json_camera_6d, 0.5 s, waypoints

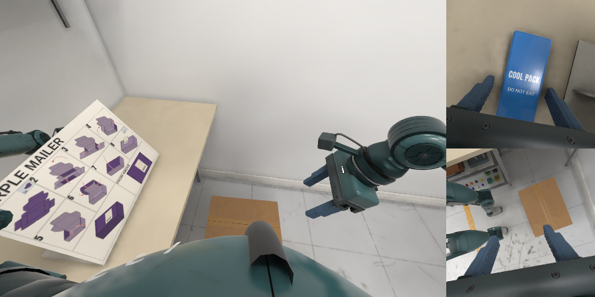R 202 110 404, -37 57 73, 25 -70 67, 71. L -562 66 719, 2 40 91, 100 7 -5, 82. Base. Head 11 46. Camera 582, 0 -69 -72
{"right": {"position": [0.202, 0.110, 0.404], "rotation": [-0.896, -0.429, -0.115, 0.248, -0.699, 0.671], "gripper": 0.071}, "left": {"position": [-0.562, 0.066, 0.719], "rotation": [0.084, -0.912, 0.401, 0.996, 0.068, -0.054], "gripper": 0.082}, "base": [0.000, 0.000, 0.000], "head": [0.187, 0.803]}

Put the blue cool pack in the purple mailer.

{"right": {"position": [0.202, 0.110, 0.404], "rotation": [-0.896, -0.429, -0.115, 0.248, -0.699, 0.671], "gripper": 0.071}, "left": {"position": [-0.562, 0.066, 0.719], "rotation": [0.084, -0.912, 0.402, 0.996, 0.068, -0.054], "gripper": 0.056}, "base": [0.000, 0.000, 0.000], "head": [0.186, 0.800]}
